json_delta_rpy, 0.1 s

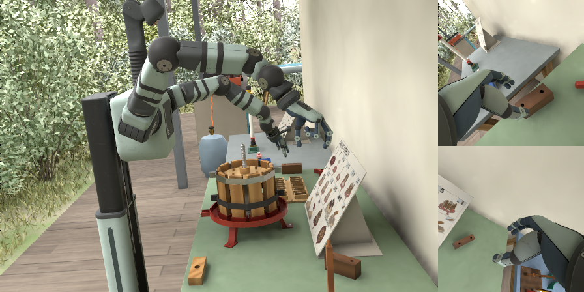R 575 -400 386, 0 0 -100, 92 -39 0, 57, tips 13 4 104, 20 74 105, 5 74 105, -8 34 55. L 568 548 103, 31 -5 -95, -14 -99 0, 57, tips 12 -4 105, 20 -74 106, 5 -74 105, -8 -34 55. Base. Camera 427 -1552 686, -8 97 -24, 99 6 -10

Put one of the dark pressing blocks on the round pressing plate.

{"right": {"position": {"x": 0.4, "y": 0.3, "z": -0.1}}, "left": {"position": {"x": -0.2, "y": -0.4, "z": -9.8}}}
